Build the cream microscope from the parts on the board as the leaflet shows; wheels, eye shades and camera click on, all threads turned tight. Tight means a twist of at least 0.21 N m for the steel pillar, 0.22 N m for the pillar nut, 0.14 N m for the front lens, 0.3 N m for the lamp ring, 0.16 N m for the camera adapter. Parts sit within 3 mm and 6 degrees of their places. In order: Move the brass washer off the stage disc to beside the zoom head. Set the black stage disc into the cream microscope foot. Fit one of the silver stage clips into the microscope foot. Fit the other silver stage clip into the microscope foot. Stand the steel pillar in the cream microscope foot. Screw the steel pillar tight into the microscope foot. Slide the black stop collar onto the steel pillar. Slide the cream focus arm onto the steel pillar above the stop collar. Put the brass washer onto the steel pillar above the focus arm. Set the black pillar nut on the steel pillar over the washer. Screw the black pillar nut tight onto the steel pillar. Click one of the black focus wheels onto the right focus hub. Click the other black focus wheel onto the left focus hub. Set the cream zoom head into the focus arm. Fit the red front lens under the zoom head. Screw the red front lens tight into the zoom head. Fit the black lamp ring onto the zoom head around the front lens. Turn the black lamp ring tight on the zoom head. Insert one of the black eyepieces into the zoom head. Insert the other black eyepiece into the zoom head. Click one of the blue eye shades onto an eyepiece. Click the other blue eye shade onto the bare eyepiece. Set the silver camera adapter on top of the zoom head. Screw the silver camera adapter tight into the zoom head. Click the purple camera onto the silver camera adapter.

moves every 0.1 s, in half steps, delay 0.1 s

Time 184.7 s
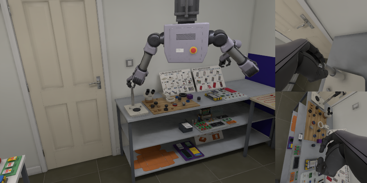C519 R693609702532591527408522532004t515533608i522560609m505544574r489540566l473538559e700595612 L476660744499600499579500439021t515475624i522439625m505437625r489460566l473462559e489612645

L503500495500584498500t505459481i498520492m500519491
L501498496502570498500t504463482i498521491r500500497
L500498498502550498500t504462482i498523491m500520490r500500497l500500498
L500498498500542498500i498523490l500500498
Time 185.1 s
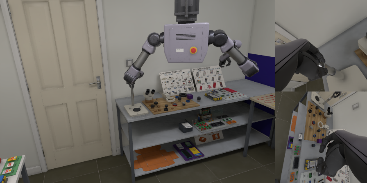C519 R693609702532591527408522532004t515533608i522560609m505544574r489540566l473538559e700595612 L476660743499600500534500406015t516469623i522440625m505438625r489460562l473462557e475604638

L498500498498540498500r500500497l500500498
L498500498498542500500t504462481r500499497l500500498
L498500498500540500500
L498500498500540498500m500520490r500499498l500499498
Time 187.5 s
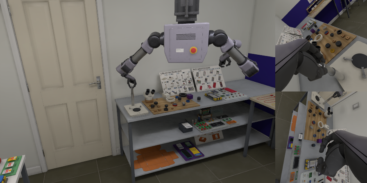C519 R693609702532591527408523533004t515533608i522560609m505544574r489540566l473538559e700595612 L476660742501600500400501493014t517469624i522441625m505438625r488458556l472461551e475592671

L496498497498518502500
L496498499498514502500
L496498499500514502500
L496498499500514502500
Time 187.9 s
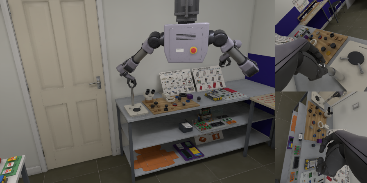C519 R693609702532591527408523532004t515533608i522560609m505544574r489540566l473538559e700595612 L476660742500600500400500508014t517469624i521441625m505438625r488457556l472460550e478592675

L496498499500514500500
L496498499500514500500
L496498499500514502500
L496498499500514502500t499464482
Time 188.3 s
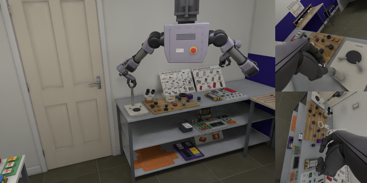C519 R693609702532591527408523532004t515533608i522560609m505544574r489540566l473538559e700595612 L476660742501600500402501518014t518469624i521441625m505439625r488457556l472460550e480592679

L496498499500514502500
L496498499500514502500
L496498499500514502500
L498500500500498500500
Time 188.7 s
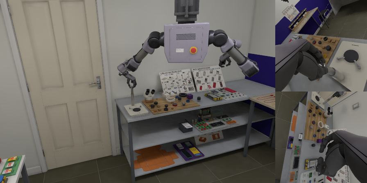C519 R693609702532591527408523532004t515533608i522560609m505544574r489540566l473538559e700595612 L475660742500600500404500528013t518469624i521441625m505439625r488457556l472460550e483591682

hold
hold
hold
Lt498464483
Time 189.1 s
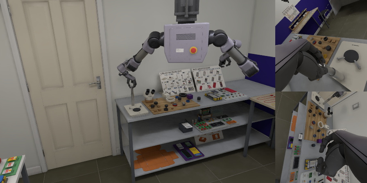C519 R693609702532591527408523532004t515533608i522560609m505544574r489540566l473538559e700595612 L475660742501600500403501525014t518469624i521441625m505438625r488457556l472460550e482591681

hold
L500500500500506500500
L500500500500512500500
L498500500500516502500
L498500500500516502500
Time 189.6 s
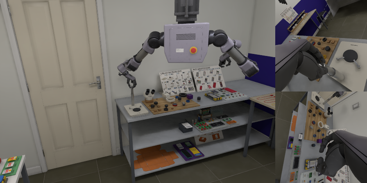C519 R693609702532591527408523532004t515533608i522560609m505544574r489540566l473538559e700595612 L475660742500600500405500531014t518469624i521441625m505438625r488457556l472460550e484591683

L498500500500512500500t497464483
L500500500500496500500
L500500500
hold
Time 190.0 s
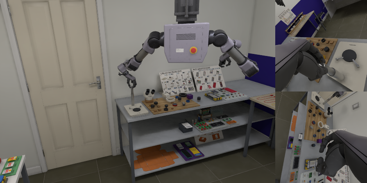C519 R693609702532591527408523532004t515533608i522560609m505544574r489540566l473538559e700595612 L475660742500600500405500532014t517469624i521442625m505438625r488457556l472460550e484591683

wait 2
L500500500500500500500t497479492i499512495m500512494
Lt500498500i500501500m500501500
L500500500500500500500t500501500i500499500m500499500
L500500500500498500500
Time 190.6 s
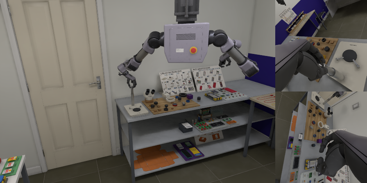C519 R693609702532591527408523532004t515533608i522560609m505544574r489540566l473538559e700595612 L475660742501600500405500531016t517470624i522440625m505437625r488457556l472460550e484591683

Lt499500500i500500499
L500500500500498500500t499501500i500499500m500500499
Lt499504500i500496500m500496500
Lt499507500i501489500m500491500r500502504l500502504
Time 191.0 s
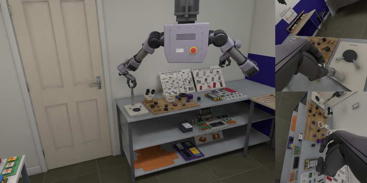C519 R693609702532591527408523532004t515533608i522560609m505544574r489540566l473538559e700595612 L475660742501600500404500529019t517472624i522439625m505436625r488457556l472460550e483591682

Lt498508500i501488500m500489500r500501505l500501504
Lt499505500i501492500m500494500r500501505l500501504
L500498500t499502500m500499500r500501506l500501505
L500488500
